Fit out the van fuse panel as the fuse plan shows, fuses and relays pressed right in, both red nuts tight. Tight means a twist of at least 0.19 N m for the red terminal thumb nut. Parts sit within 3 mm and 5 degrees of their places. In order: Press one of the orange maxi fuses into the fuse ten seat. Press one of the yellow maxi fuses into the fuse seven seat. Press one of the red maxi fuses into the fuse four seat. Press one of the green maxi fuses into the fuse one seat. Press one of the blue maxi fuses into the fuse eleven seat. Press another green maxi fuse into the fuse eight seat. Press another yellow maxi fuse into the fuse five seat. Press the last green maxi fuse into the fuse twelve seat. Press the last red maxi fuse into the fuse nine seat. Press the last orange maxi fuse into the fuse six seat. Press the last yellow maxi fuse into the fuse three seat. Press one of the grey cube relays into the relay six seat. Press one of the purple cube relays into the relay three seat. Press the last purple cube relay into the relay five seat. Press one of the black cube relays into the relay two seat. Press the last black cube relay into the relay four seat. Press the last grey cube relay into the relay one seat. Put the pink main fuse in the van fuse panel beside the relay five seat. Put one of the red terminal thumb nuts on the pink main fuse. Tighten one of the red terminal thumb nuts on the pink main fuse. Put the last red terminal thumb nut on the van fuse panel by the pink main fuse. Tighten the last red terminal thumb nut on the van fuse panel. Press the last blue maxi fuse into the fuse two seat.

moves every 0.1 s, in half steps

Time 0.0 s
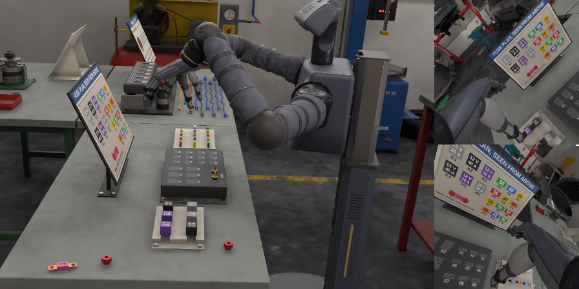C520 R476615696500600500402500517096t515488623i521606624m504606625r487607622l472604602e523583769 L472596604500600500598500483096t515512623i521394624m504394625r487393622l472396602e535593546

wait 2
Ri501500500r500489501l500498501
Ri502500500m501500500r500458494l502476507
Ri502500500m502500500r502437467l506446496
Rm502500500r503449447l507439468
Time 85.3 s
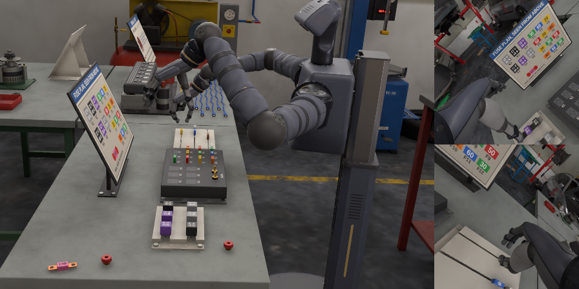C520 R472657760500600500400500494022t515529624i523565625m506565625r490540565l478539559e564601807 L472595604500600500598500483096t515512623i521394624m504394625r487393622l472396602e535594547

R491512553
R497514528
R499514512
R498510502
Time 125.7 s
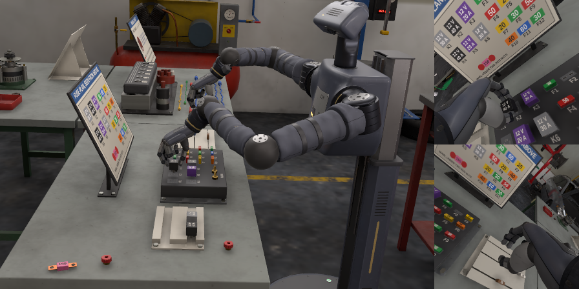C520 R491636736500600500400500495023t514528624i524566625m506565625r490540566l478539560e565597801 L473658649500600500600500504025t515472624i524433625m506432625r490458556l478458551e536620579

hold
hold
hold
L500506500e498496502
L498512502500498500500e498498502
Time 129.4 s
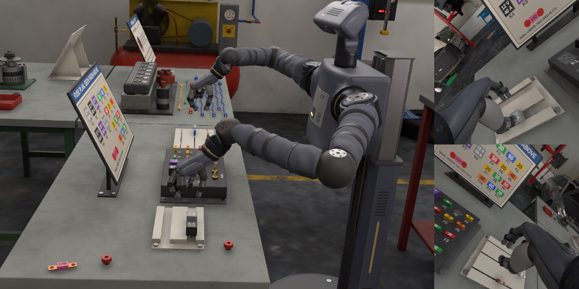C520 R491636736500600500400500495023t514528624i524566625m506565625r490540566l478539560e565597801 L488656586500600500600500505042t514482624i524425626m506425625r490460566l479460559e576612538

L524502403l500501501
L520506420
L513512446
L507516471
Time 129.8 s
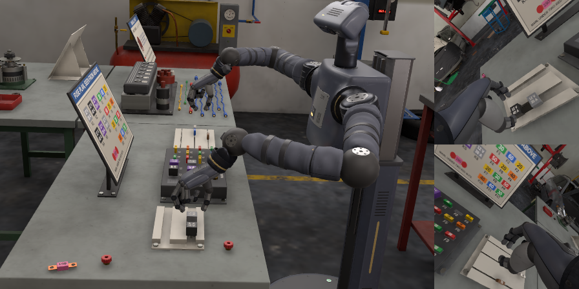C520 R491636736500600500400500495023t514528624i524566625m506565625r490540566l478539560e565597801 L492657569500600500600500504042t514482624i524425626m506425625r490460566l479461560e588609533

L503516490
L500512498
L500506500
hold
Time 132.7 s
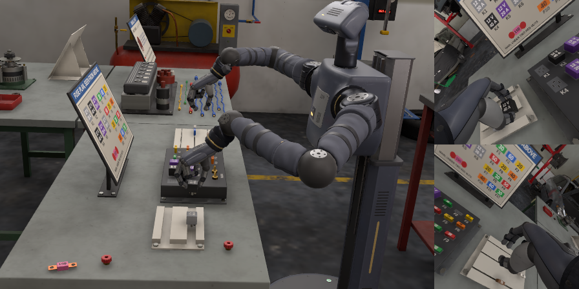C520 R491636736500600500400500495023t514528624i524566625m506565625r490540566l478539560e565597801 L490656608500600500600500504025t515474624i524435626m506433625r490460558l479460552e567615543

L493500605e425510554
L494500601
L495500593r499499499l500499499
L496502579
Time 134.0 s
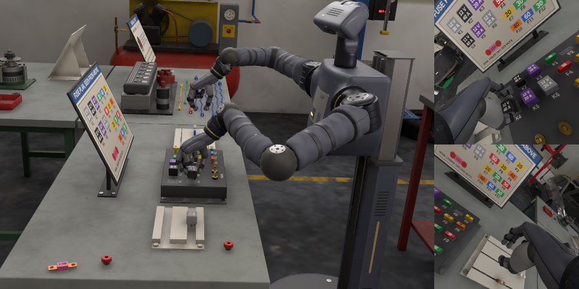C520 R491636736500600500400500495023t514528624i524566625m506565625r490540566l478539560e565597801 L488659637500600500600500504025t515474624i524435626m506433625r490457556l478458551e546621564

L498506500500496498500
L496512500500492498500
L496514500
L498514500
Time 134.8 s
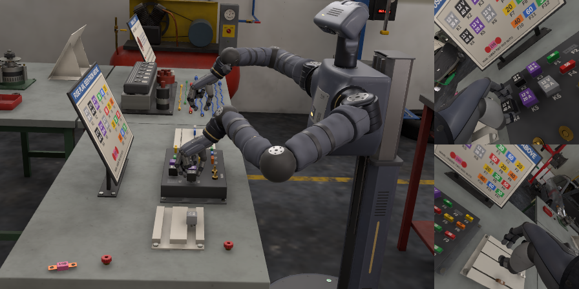C520 R491636736500600500400500495023t514528624i524566625m506565625r490540566l478539560e565597801 L488662637500600500600500507025t515474624i524435626m506434625r490457556l478458551e545622565

L500518500t504471490i498516495m499513495
L500524498t504470489
L502528498m500513495
L502528498e504504498
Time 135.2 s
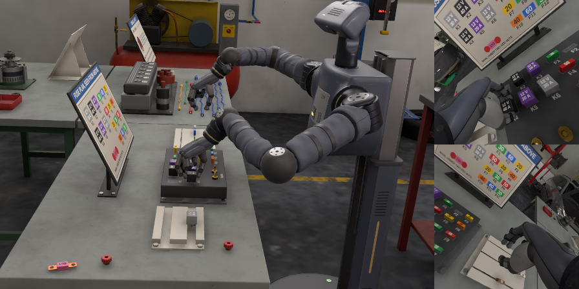C520 R491636736500600500400500495023t514528624i524566625m506565625r490540566l478539560e565597801 L488663637499600500600501507024t515473624i524435626m506434624r490457556l478458551e546623565

L500530498
hold
hold
hold
L500510498t502477493i498512496m500510496
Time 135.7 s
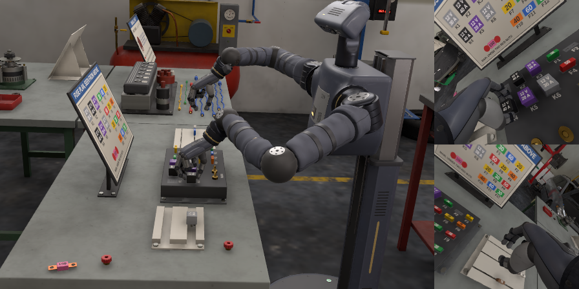C520 R491636736500600500400500495023t514528624i524566625m506565625r490540566l478539560e565597801 L488664637499600500600501507024t515474624i524435625m506434624r490457556l478458551e546623565

L502500498t501492498i499504499m500504499
L500498500t500501500i500499500m500499500
L500496500t500502500i500498500m500498500
L502482498t500503500i500497500m500497500
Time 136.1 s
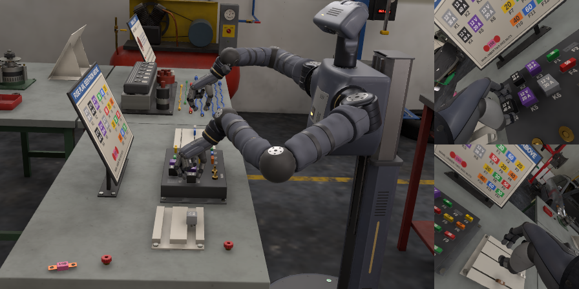C520 R491636736500600500400500495023t514528624i524566625m506565625r490540566l478539560e565597801 L487663637501600500600499507028t515476624i524433626m506432625r490457556l478458551e546622565

L503468490t500503500i500496500m500496500
L504464459t500506500i500492500m500493500r500502504l500500503
L507468429t500504500i500494500m500495500r500501503l500501503
L509480407r500502507l501502506
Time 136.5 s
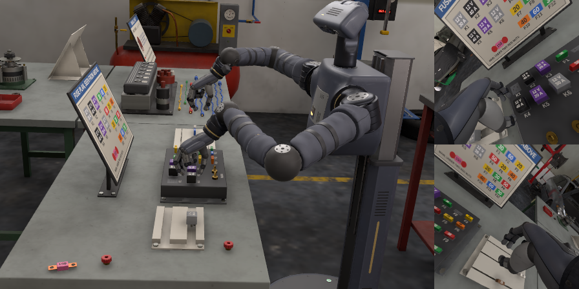C520 R491636736500600500400500495023t514528624i524566625m506565625r490540566l478539560e565597801 L488656629500600500600500507040t515481624i524426626m506426625r490458559l478459553e550619558

L510494397502502500500r500500504l500501504e569480431
L509500395r500500504l500500503
L509500395500502500500r500500502l500500502
L510500397500504500500r500500502
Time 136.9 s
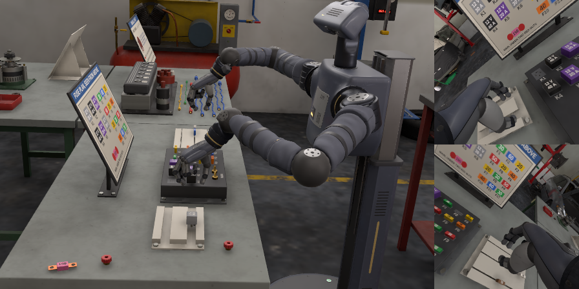C520 R491636736500600500400500495023t514528624i524566625m506565625r490540566l478539560e565598801 L490656606500600500600499506041t515481624i524425626m506425625r490459564l478460558e565615544

L508500397
L509504409r500501501l500500501
L507508427500502500500r500501501
L503512453
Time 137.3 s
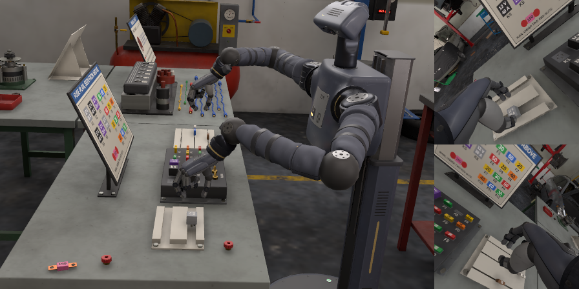C520 R491636736500600500400500495023t514528624i524566625m506565625r490540566l478539560e565597801 L491656586500600500600500504041t515481624i524425626m506425625r490460565l478460559e579613537

L502516476r500500501l501501501
L501514492
L500510498
hold
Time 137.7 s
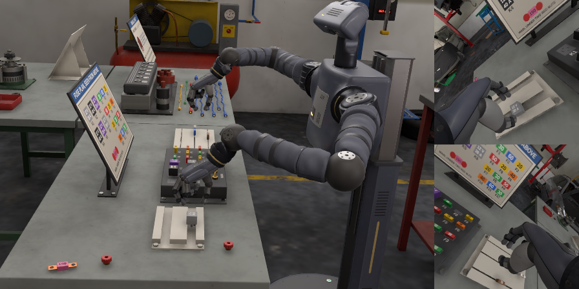C520 R491636736500600500400500495023t514528624i524566625m506565625r490540566l478539560e565597801 L491659583500600500600500504041t515481624i524425626m506425625r490460566l479461560e581613536

hold
hold
L500512502e498494500
L498526500
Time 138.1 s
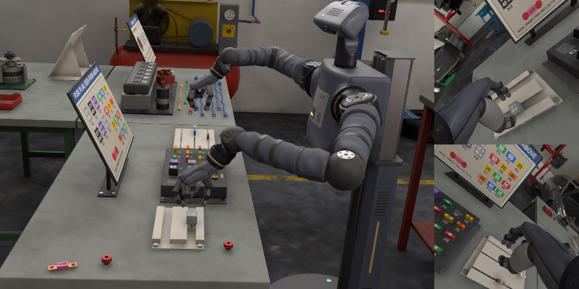C520 R491636736500600500400500495023t514528624i524566625m506565625r490540566l478539560e565597801 L491660583501600500600499504041t515481624i524425626m506425625r490460566l479461560e581613536

L498538498
L498548500t500497501i500503500m500503501
L500540500t501496500i499503499m500502500r500500499l500500499
L500526500t500498500i500504500m500502500r500501500
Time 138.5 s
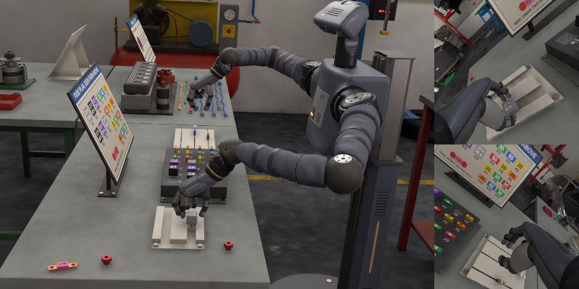C520 R491636736500600500400500495023t514528624i524566625m506565625r490540566l478539560e565597801 L491670583501600500600499504036t515479624i524428625m506427625r490460566l479461559e581615537

L500512500t500495500i500505500m500505500r500501500
L500504500r500500501
Lt500496500i500505500m500505500r500499500l500500501
Lt500496500i500506500m500505500
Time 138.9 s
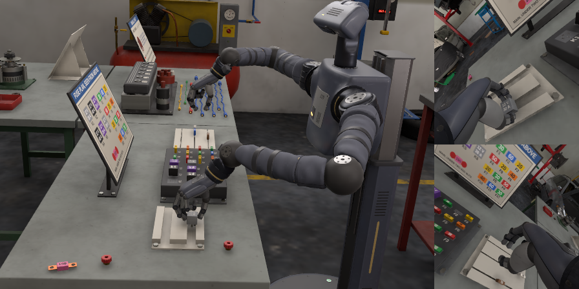C520 R491636736500600500400500495023t514528624i524566625m506565625r490540566l478539560e565597801 L491671583500600500600500504028t515475625i524432626m506432626r490460566l479461560e581616537

Lt500497499i500502499m500502499
L502498500t501489497i499504498m500505498r500500498l500499498
L502486500t501482495i498508498m499508497r500500497l501500497
L498466504t502480494i498510497m499509496l501500497
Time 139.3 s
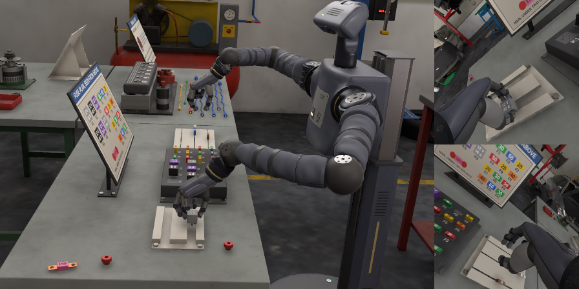C520 R491636736500600500400500495023t514528624i524566625m506565625r490540566l478539560e565597801 L491669583500600500600500504025t515473624i523433625m506433625r490460564l479461558e581615537

L494444517m499510497r500500497l501499497
L490432535i499511497r500500497l501500497
L478444563r500500497l500500498
L470468585r500500497l500500498
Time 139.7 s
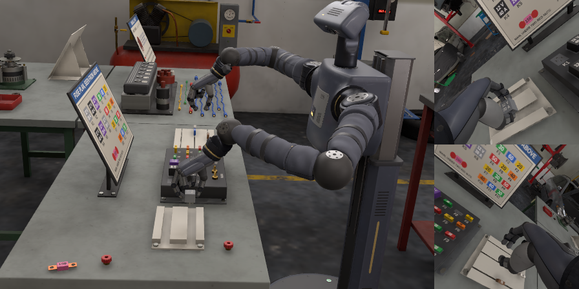C520 R491636736500600500400500495023t514528624i524566625m506565625r490540566l478539560e565597801 L488657593500600500600500504025t515473624i524433625m506433625r490460560l479461555e575614539

L466488596
L464496598i499510497r500499497l500499498e419510552
L466500598e419504558
L468500598
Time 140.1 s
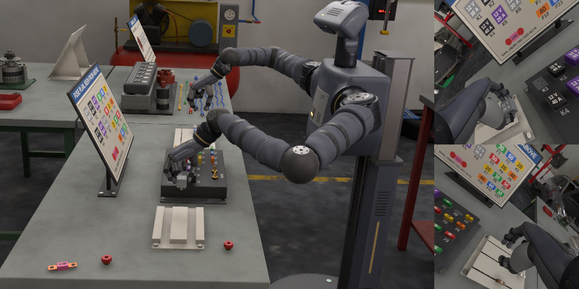C520 R491636736500600500400500495023t514528624i524566625m506565625r490540566l478539560e565597801 L480656615501600500600499504025t515473624i524434625m506433625r491459557l479460552e557616550

L469500594t501481494m500509496r499499499l500499499
R500500500 L471500587
L475502573
L482504556t501481495r500499499l500499499
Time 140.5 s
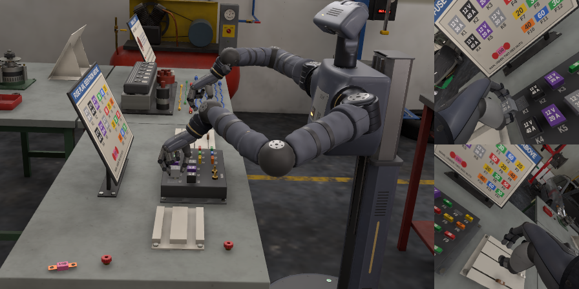C520 R491636736500600500400500495023t514528624i524566625m506565625r490540566l478539560e565597801 L475656631501600500600499504025t515473624i524434625m506433625r490458557l478459552e545618564

L488508535
L492510519500500502500
L497512508
L500510502
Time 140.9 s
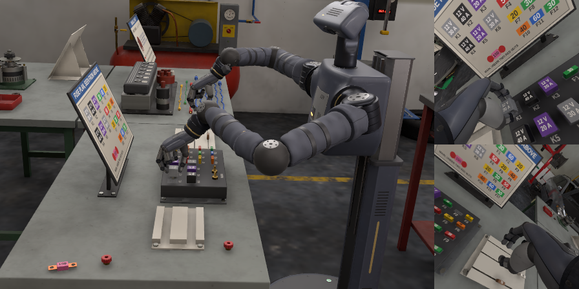C520 R491636736500600500400500495023t514528624i524566625m506565625r490540566l478539560e565597801 L473659636500600500600500504025t515473624i524434625m506433625r490458556l478458551e542619569

hold
hold
hold
L498506500500498500500
L498512502
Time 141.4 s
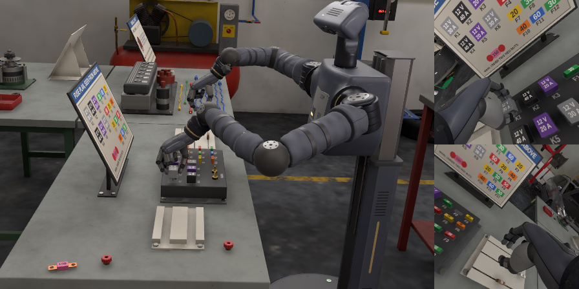C520 R491636736500600500400500495023t514528624i524566625m506565625r490540566l478539560e565597801 L473660636500600500600500505025t515473624i524434625m506433625r490458556l478458551e542620569

L500516502500498500500
L500514500
L500510500
hold
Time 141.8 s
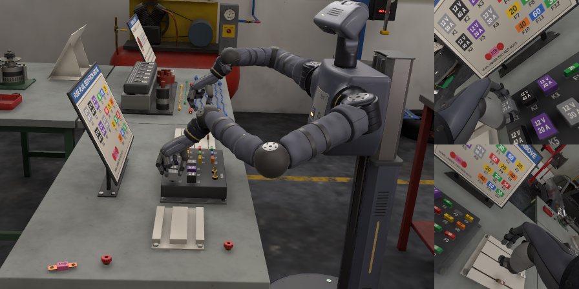C520 R491636736500600500400500495023t514528624i524566625m506565625r490540566l478539560e565597801 L473662637500600500600500505025t515473624i524434625m506433625r490458556l478458551e542621569

hold
hold
L500510500t503472490i498513496m500513495e500496498
L500516500t503470489i498514496
L502522498t503469489i498515496m499514495
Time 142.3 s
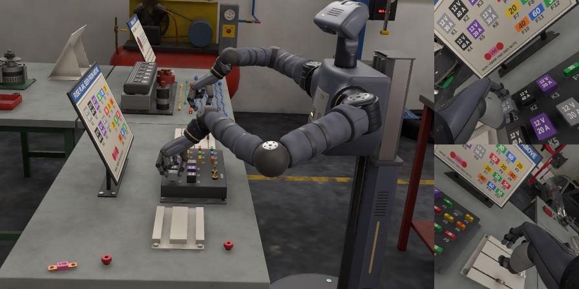C520 R491636736500600500400500495023t514528624i524566625m506565625r490540566l478539560e565598801 L473662637499600500600501505024t515473624i523434625m507434624r490458556l478458551e542621569

L502526498m499514495
L500528498
L500528498
L502526498
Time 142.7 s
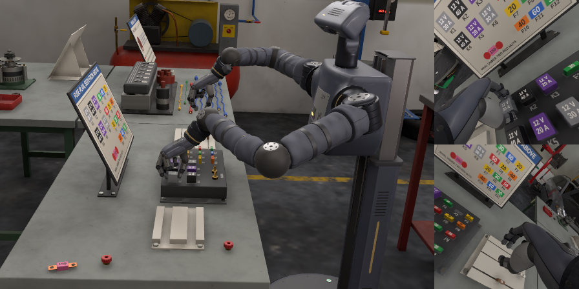C520 R491636736500600500400500495023t514528624i524566625m506565625r490540566l478539560e565597801 L473664637499600501600501505024t514473624i523434625m506434624r490458556l478458551e542622569

hold
hold
L502510500t503477492i499512496m500511496
L502498498t501492498i500504499m500504499
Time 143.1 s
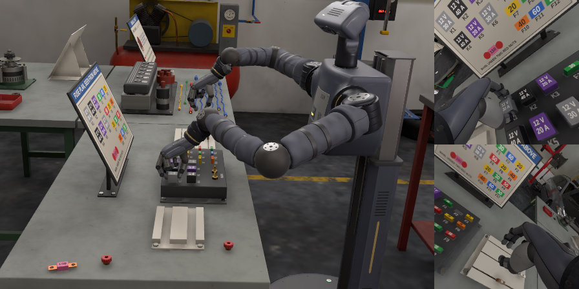C520 R491636736500600500400500495023t514528624i524566625m506565625r490540566l478539560e565598801 L473664637499600501600501505024t514473624i524434625m506433625r490458556l478458551e542622569

L502496500t500501500i500499500m500499500
L502494500t499502500i499498500m500498500
L502484500t499503500i499497500m500497500
L500470500t500504500i500497500m500497500
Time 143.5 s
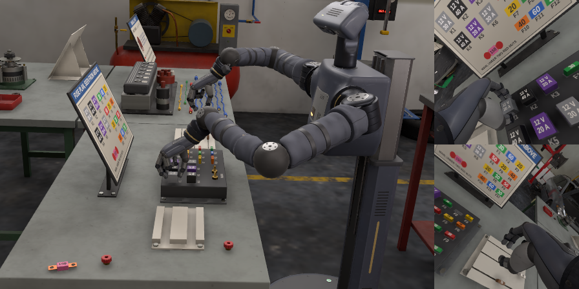C520 R491636736500600500400500495023t514528624i524566625m506565625r490540566l478539560e565598801 L473662636500600500600500505030t514475624i523431626m506430625r490458556l478458551e542621569

L500454500t500506500i500494500m500494500r500500503l501502502
L500446500t501505500m500496500r500501504l500501503
L500456500i500497500r500502507l500501504
L500472500r500501504l500501503
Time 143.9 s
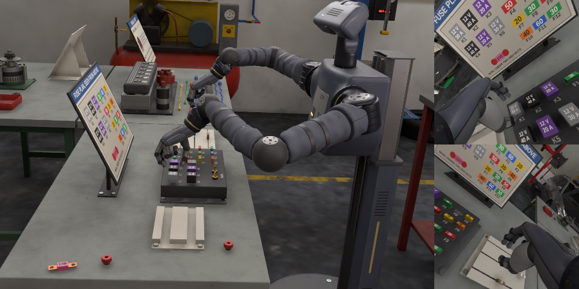C520 R491636736500600500400500495023t514528624i524566625m506565625r490540566l478539560e565597801 L473653636500600500600500505040t514481624i523425626m506426625r490458559l478459553e541617569

L500486500r500500504l501503504
Lr500500502l501502503
Lr500501503l501500504
Lr500500502l500500502
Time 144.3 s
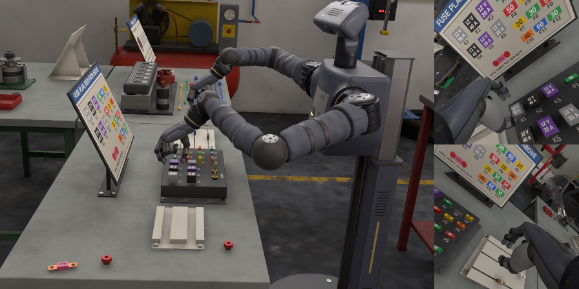C520 R491636736500600500400500495023t514528624i524566625m506565625r490540566l478539560e565598801 L473651636500600500600500505041t515481624i523425626m506426625r490460565l479461559e540616569

Lr500500501l500500501 B500500499
B503500492
B507500479
L498502502 B512500463
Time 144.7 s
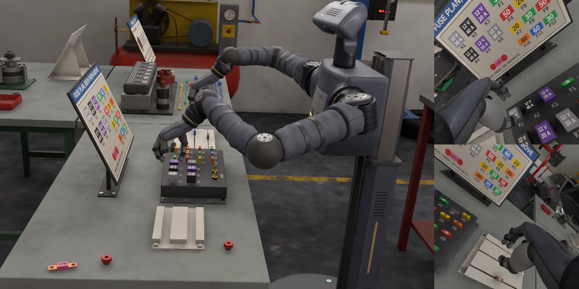C520 R492636740500600500400500499023t514528624i524566625m506565625r490540566l478539560e566597802 L470651641500600501600500502041t515481624i523425626m506426625r490460566l479461559e537616571

R498502504 B517499449
L498502504 B520499438
R500500504 L498500504 B523498430
R502500502 B524498426
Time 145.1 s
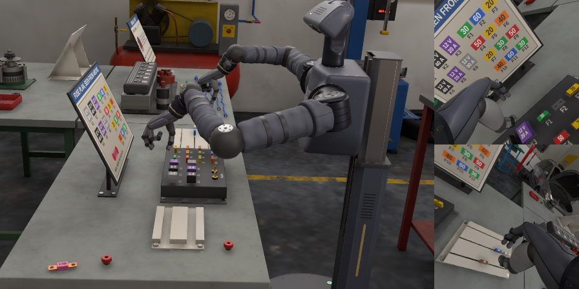C520 R498636763500600500402500518023t514528624i524566625m506565625r490540566l478539560e582598809 L458651670500600501599500483041t515481624i523425626m506426625r490460566l479461559e513616587

B525498425
B524498428
L500500500 B522498434
B518499443
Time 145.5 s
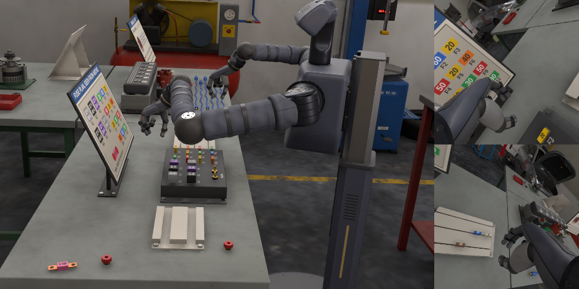C520 R509637786500600500407500537023t514528624i524566625m506565625r490540566l478539560e602598814 L451651703500600500593500463041t515481624i523425626m506426625r490460566l479461559e487616611

R502498498 B515499456
L502498496 B510499470
R498498496 B505499485
L499500494
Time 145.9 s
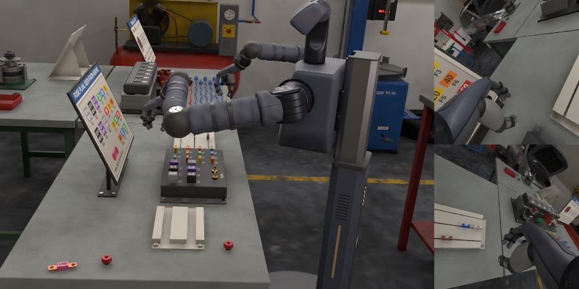C520 R515637793500600499410500544023t514528624i524566625m506565625r490540566l478539560e611598814 L451651716500600500590500456041t515481624i523425626m506426625r490460566l479461559e477616624

R500498496 L501498494
hold
hold
hold
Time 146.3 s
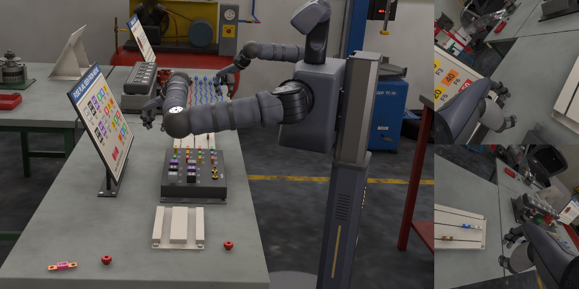C520 R514636793500600500410500544023t514528624i524566625m506565625r490540566l478539560e611598814 L451651715500600500590500456041t515481624i523425626m506426625r490460566l479461559e477616623

hold
hold
Li500499500 B500500500
Lt500505501i499494501m499506497
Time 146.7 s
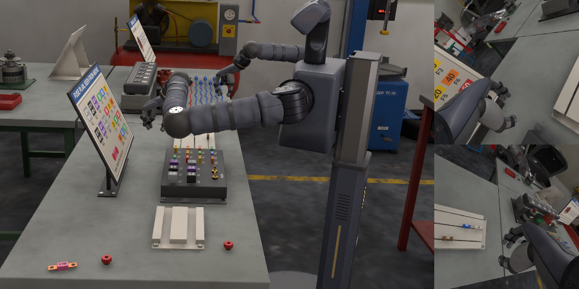C520 R514636793500600500410500544023t514528624i524566625m506565625r490540566l478539560e610598814 L451651714500600500590500456041t515482624i523425626m506426625r490460566l479461559e477616623

Lt500515502i497483502m499518485
Lt500524500i495476500m499529466
Lt500525498i494477497m500524460
Li494486496m501511467
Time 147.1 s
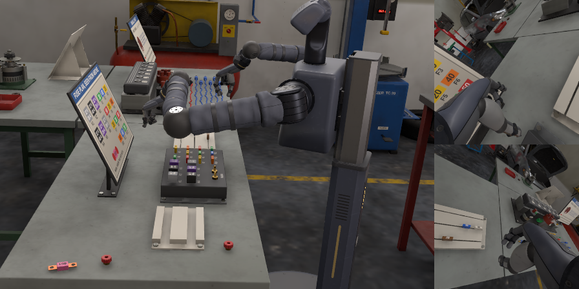C520 R514636793500600500410500544023t514528624i524566625m506565625r490540566l478539560e610598814 L451651714500600500590500456066t515508624i518398625m505456586r490460566l479461559e477616623

Li497494498m501502486
Lm501501494
Lm500500497
L499500494500496500500t500490501i499505501
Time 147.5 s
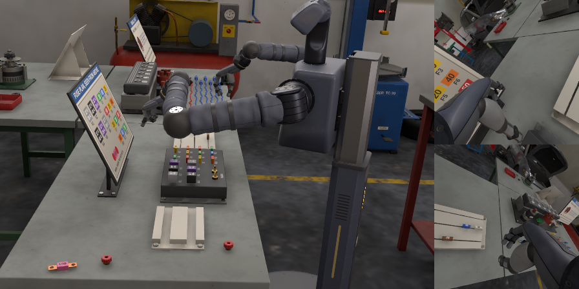C520 R514636793500600500410500544023t514528624i524566625m506565625r490540566l478539560e610598814 L451651714500600500590500457071t515512623i515395624m506457575r490460566l479461559e477616623

L500500478502486500500t500484501i499511501
L502500456504478500500t500485501i500512501
L503500429504472498500t500488500i500513500
L503500407504470498500t500487500i500513500
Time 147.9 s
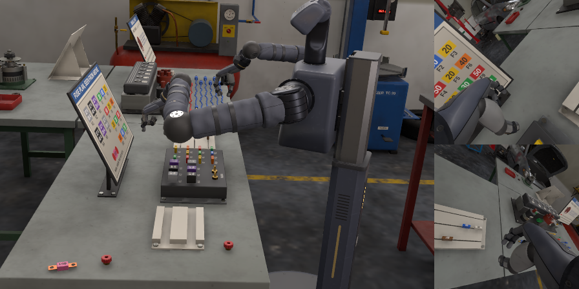C520 R514636793500600500410500544023t514528624i524566625m506565625r490540566l478539560e610598814 L451651703501600503596500473045t515493624i515411625m506457575r490460566l479461559e478617616

L502498399506468499500t500487500i500513500
L502500399506468499500t500488500i500513500e522496421
L502500401504466498500t500499500i500505500
L502500403504466498500t501493499i501509499m500500498r500500499l500499499
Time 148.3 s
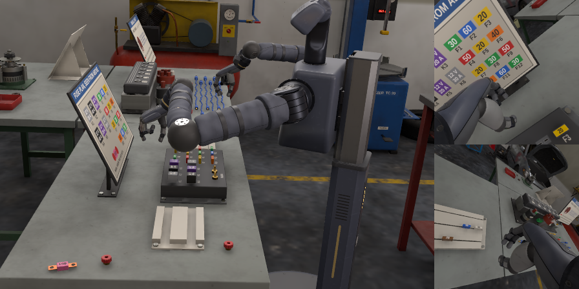C520 R514636793500600500410500544023t514528624i524566625m506565625r490540566l478539560e610597814 L451651684500600507600500495027t515482625i515424625m506457575r490460566l479461559e483617599

L502500405504464500500t500499500i500504500m500500499r500500501l500499500
L501500407504464500500t500497500i500504500m500500501r500500501
L501500409504464500500t500496500i500504500m500500501
L503500411506464501500t501484497i502515497m500500498r500500497l501500498
